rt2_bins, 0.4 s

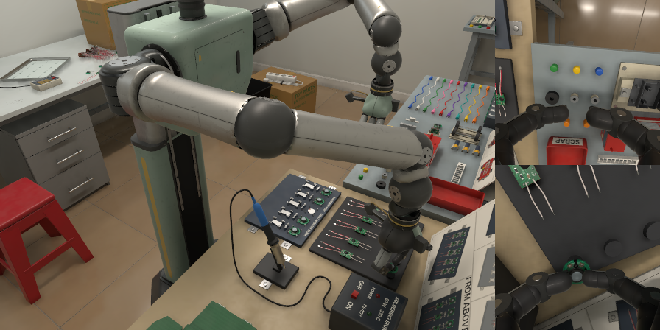R 642 -67 31, 2 5 -100, 36 93 5, 9, tips 0 -14 129, 23 101 130, 0 12 131, -23 103 129. L 463 286 136, 1 0 -100, 2 100 0, 15, tips 0 17 129, 23 -103 129, 0 -16 130, -23 -102 129. Base. Camera 698 -694 711, -48 67 -57, 83 56 -4

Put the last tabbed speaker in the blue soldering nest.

0 72 150 138 128 128 148 255 128 128 128 128 129 127 128 128 128 128 128 128 128 128 128 128 128 128 223 128 128 128 128 128 128 128 128 128 128 128 128 128 128 128
